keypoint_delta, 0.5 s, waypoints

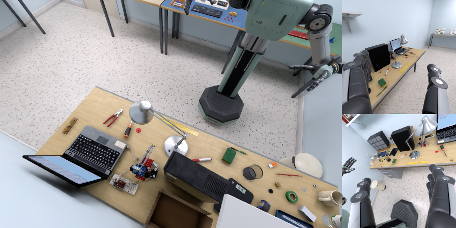R 172 475 970, 9 50 -86, -92 38 12, 126, tips 0 -75 145, 23 74 147, 0 74 147, -23 74 147. L 683 579 548, -97 7 -25, -24 13 96, 126, tips 0 76 145, 23 -74 147, 0 -74 147, -23 -74 147. Base. Camera 1073, 2 88 48, 100 -3 0

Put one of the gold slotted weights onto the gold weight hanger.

R502499500499500500499500500 L502500500500499499500499499 B511467513
